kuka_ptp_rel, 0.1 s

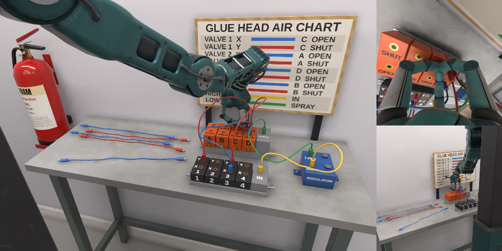R joints 24 49 43 32 -102 63, 601 -177 90, 13 -11 -98, 7 -99 12, 0, tips 0 -6 138, 6 4 138, -6 4 138. Torso joints 766. Base. Camera -189 -326 534, 80 35 -48, 37 -93 -5

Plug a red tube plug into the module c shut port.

PTP_REL {A1 0.00, A2 0.10, A3 -0.66, A4 -0.06, A5 0.47, A6 -0.30}
GRIP(9.1)
